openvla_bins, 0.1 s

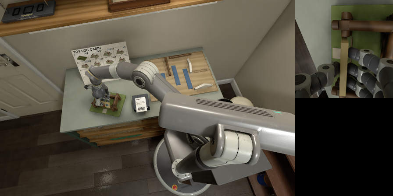R -328 30 1170, -3 63 77, 25 -74 62, 7, tips 0 -16 175, 30 13 178, 0 14 178, -30 14 178. Base. Camera 1137, -7 -45 -89

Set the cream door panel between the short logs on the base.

128 128 129 128 130 127 0 128 128 128 128 128 128 128 128 128 128 128 128 128 128 128
